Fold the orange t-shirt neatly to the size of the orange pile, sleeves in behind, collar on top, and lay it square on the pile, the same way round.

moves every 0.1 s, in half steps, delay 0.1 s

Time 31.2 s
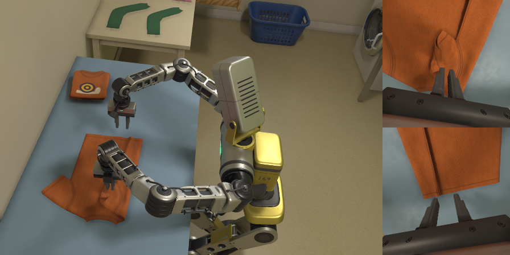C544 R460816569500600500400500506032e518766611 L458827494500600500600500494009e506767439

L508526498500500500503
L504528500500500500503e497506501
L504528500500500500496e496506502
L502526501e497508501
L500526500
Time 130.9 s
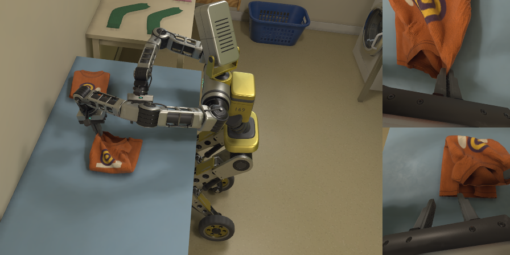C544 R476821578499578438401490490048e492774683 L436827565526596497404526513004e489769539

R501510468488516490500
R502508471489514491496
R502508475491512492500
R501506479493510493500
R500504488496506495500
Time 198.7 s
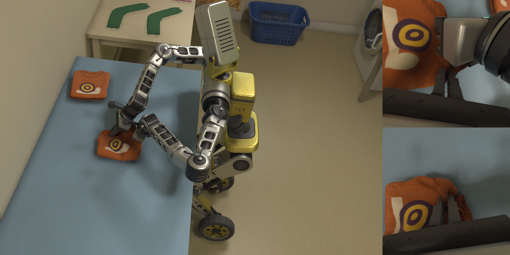C544 R445838576447584490485502599009e496773648 L474830572469582548534462586007e538784490

R503510495 L498500499
hold
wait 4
R502498497 L498496499
R502488494 L499492497
R499480494 L499490497
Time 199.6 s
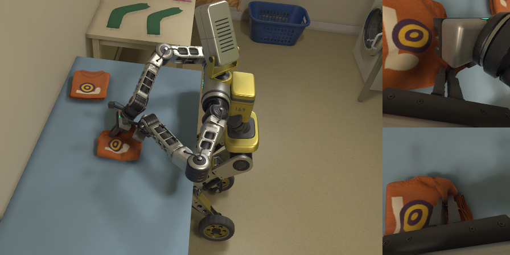C544 R446838576447584490485502599008e497772647 L474829572469582548534462586007e538784490

R499472497 L501488498
R497466498499500502500 L499482497496498502500
R496464495498498503500 L499476497492496505500
R496462495497498505500 L499472497491494506500
R498462496498498506500 L498472496491494506500
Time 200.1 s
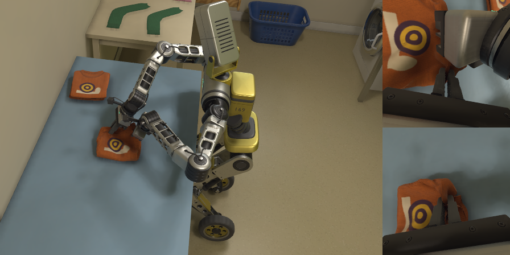C544 R445830574447584489484503599008e497769647 L474825571467583546533465588007e538783490

R499460494498498506500 L499472497492494505500
R500462493498498506500 L499472497492494505500
R497462493497498508500 L498472496492494505500
R496466495497498505500 L498474496492496505500
R498478496498498503500 L498484499495498504500
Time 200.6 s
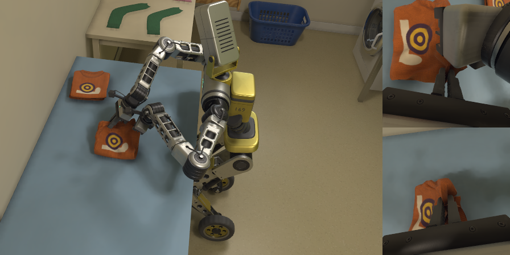C544 R444820573442580487482503598008e499764648 L474817570460584537530473592007e536781491

L500494500
R500500500
hold
hold
hold
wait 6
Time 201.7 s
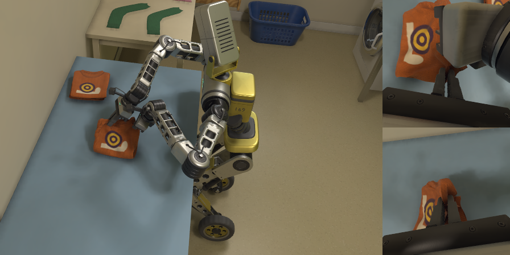C544 R444817573441579486481504598008e499763648 L473815570459584535529476593007e535780491

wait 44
R500498500 L500498500
R498492499 L499492502
R497484501 L497484501500498500500
R496480500 L496480500
R494476501 L494478501499498502500e495484504
R492474502500498500500 L492476502
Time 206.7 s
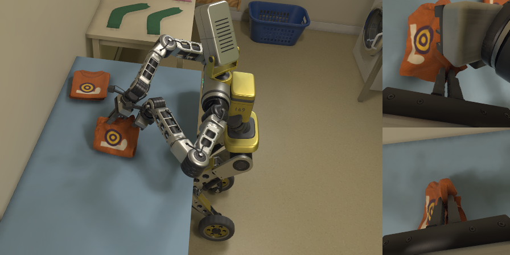C544 R443813573441579486481504598008e499762648 L473812570458584534528476593007e535779491

R491470504 L492472505
R490472505 L490472508499498502500
R489470507 L487470509
R485468512500498500500 L485470512499498502500
R484470514 L484470514
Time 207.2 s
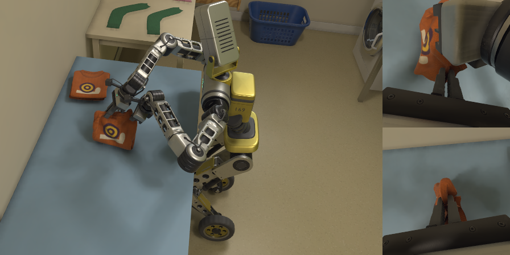C544 R441806574441580485480504598008e500760649 L470804572456584533527477593007e531774493

R480470516499498502500 L482470517499498502500
R479470518 L480472520501498503500
R476472523 L477472526501498503500
R475474524500498500500 L475472529499498502500
R475474529 L473474532499498502500
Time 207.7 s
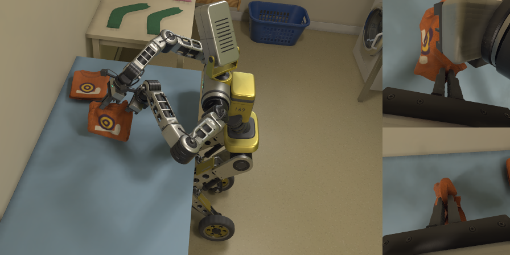C544 R435798579441579484479504598008e500758652 L464796577454583532526478594007e525768498

R471474534 L473478535499496502500e469466530
R468478536502498501500 L469480537500496504500
R466480540 L466480542
R466484542500498500500 L466484547499498502500
R464486546 L465486549499498502500
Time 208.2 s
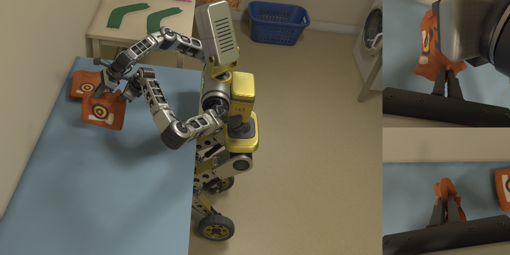C544 R427791589441579483477503597008e499757657 L456790588452582530524479595007e515760507

R462486549 L462488552499498502500
R461488551499498502500 L461488554501498503500
R460490553 L460490555500498504500e468478555
R459494554 L459494557e470478559
R460496553500498500500 L461496558499498502500
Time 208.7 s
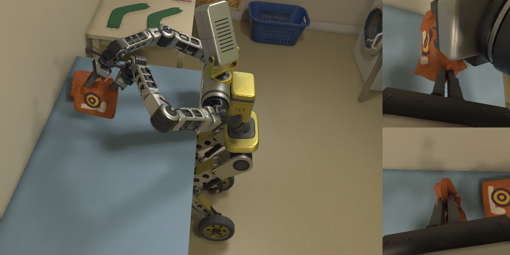C544 R416788603441579482475504597008e497758664 L446787602450582528522481596007e505754521

R459498554 L461498558499496502500
R460498555 L461498558
R461498554502500501500 L462500556501498503500
R464500550 L464502553
R466502547500498500500 L465502551
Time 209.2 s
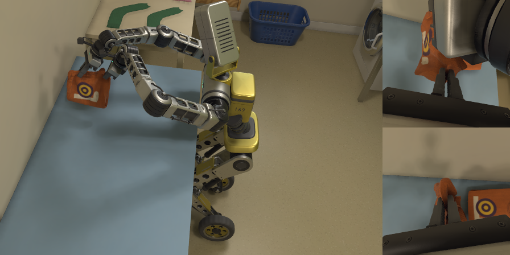C544 R406788618441579482475503597008e495761668 L435787618448581526520482596007e496752538

R467502545 L467502548499498502500
R471504543 L470504545
R474504538 L474502538501500503500e492498547
R476502530501500503500 L479502534501500503500e494500539
R487502518 L488500519
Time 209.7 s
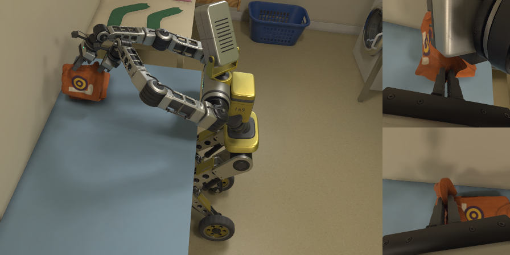C544 R398789629442579481474504596008e494765666 L427788630447581526520482596007e492753553

hold
R500498500500500500500
L500500500
hold
R499500502 L500500500
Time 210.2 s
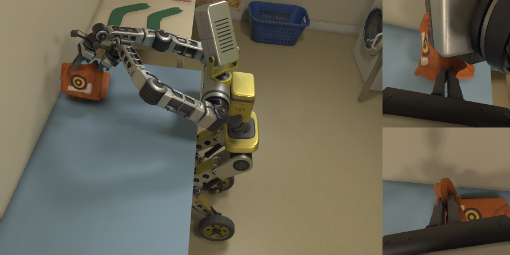C544 R397789630441579481473503596008e494765665 L426788632447581526520482596007e492753556

hold
hold
hold
hold
hold
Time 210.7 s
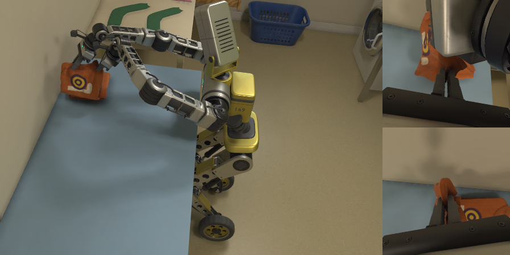C544 R397789631441579481473503596008e494765665 L426788632447581526520482596007e491753556

hold
hold
hold
hold
hold
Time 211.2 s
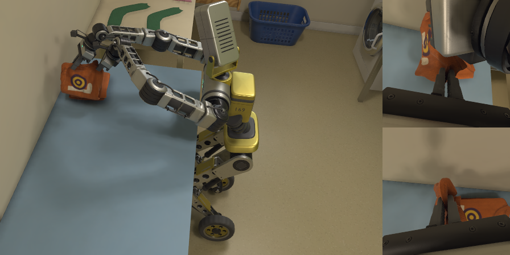C544 R397789631441579481473503596008e494765665 L426788632447581526520482596007e492753556

hold
hold
hold
hold
R500502504 L500502507
R500506512501498498500 L499506513499502502500
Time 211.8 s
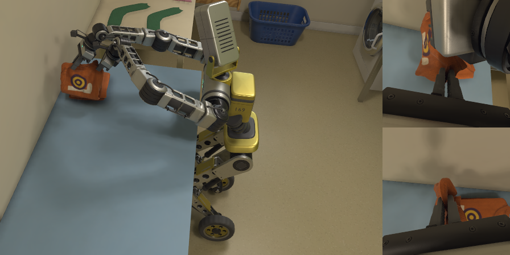C544 R397789631441579481473503596008e494765665 L426788632447581526520482596007e492753556

R500512519 L499508521
R500514519499498497500 L498508522496504502500
R499514523499498497500 L499510528496504502500
R498514525 L498512529496504502500
R497516527501498498500 L498512529498504503500
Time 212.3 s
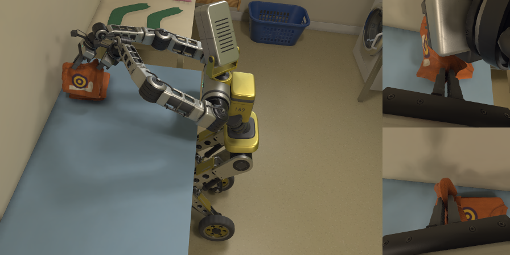C544 R396792635443580480472504596008e493766670 L426790637446580525522485596007e491754561

R497518527502498497500 L500512531498504503500
R500516526500498496500 L498512529498504503500
R500514526499498497500 L498512529496506502500
R499514523501498498500 L497510527
R499514521501498498500 L498510525498504503500
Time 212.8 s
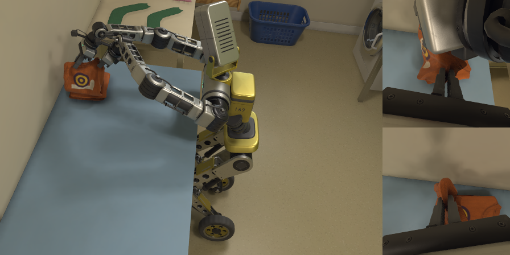C544 R396796643445581480470504595008e493768675 L425794645445580525527488596007e490756568

R499510516 L499508521
R499508513 L499506516499502502500
R500504507
hold
hold
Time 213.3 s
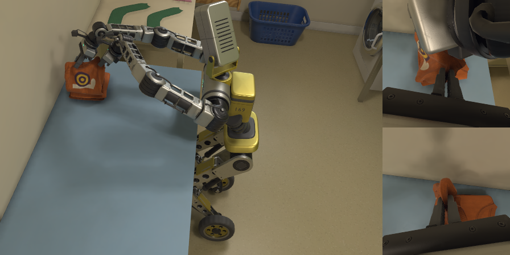C544 R396799647446582480470504595008e493770678 L425796650444579525529490595007e490758573

hold
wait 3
R503504502501498498500 L503502502e503492502
R508506503 L508506505499502502500
R510508504 L510508506
R510510504 L508510505497502501500
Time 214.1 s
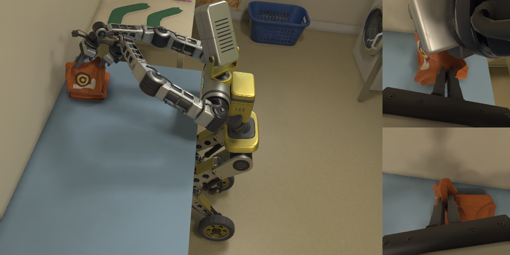C544 R397800647447582480469503595008e493770680 L426796651444579526530490595007e490757573

R506512506 L505512508
R501514510 L503516511500502500500
R500516512 L500516512500502500500
R500516512499498497500 L500518514499502502500
R499518513 L498520518499502502500
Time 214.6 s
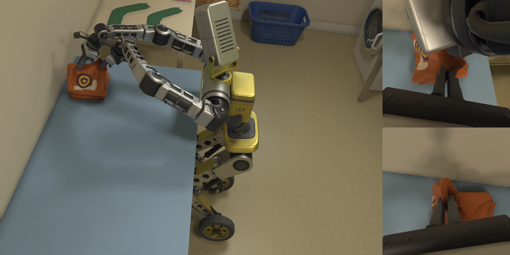C544 R398803649447582480469503595008e493771685 L427800653444579526531491595007e490758574

R499520516 L498522518
R500520519 L499522521497502501500
R499518521 L499520521
R497522519 L499524521
R497524519 L498526522
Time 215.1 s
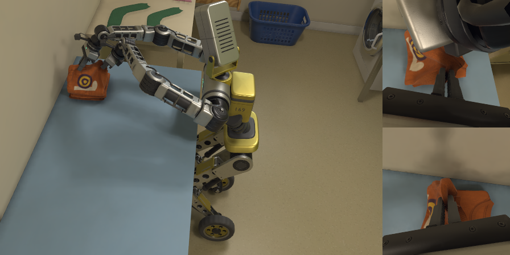C544 R398808653448583479468504595008e493773689 L426805658444579525533493594007e490762580

R500524519500498500500 L499526523
R499524521 L499526523499502502500
R498526518 L499528521
R499526516 L498530518
R499524516 L498530518
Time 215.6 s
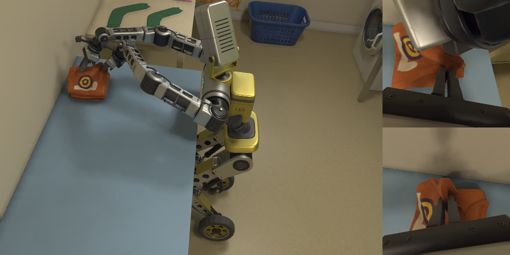C544 R397815659448583479468504595008e494777693 L426813664444579525533494594007e490767586

R499524516 L498528518
R500524512 L500526514e504512517
R499520509 L499520509e503506514
R500518507 L502520508
R500516507 L500520507
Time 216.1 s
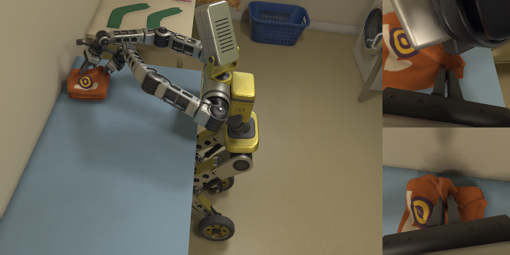C544 R397821662448583479467504594008e494780695 L426820668444579525534494594007e490771591

R500512504 L500512504
hold
hold
hold
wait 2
R500498500 L499496502508498495500
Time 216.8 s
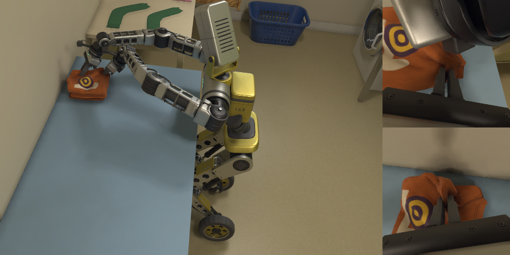C544 R397824663448583479468504595008e494781696 L426822669444579525533494594007e491772592

L499494502514498490500
L499492502515498488500
R502498501 L499492502514498490500
L501494503515498488500
R501498503502502501500 L501494503515498488500
